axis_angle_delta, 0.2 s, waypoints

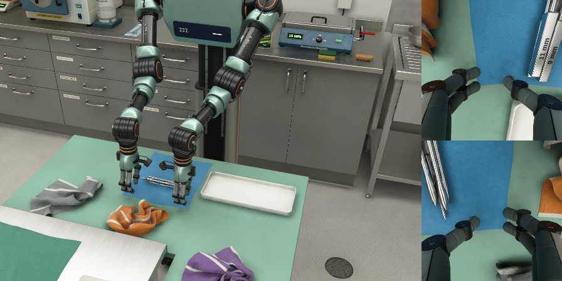R 592 -101 882, 0 0 -100, 100 0 0, 32, tips 0 -25 146, 12 24 147, -12 24 147. L 591 95 882, 0 0 -100, -100 0 0, 32, tips 0 25 145, 12 -24 147, -12 -24 147. Base. Camera 1686 537 1884, -80 -25 -55, -31 95 1

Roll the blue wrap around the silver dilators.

right position: 0.0 -0.1 -0.2; gripper: 3.2; thumb: 0.0 0.0 0.0; index: 0.0 0.0 0.0; middle: 0.0 0.0 0.0
left position: 0.0 0.0 -0.2; gripper: 3.1; thumb: 0.0 0.0 0.1; index: 0.0 0.0 0.0; middle: 0.0 0.0 0.0
base: 0.0 0.0 0.0
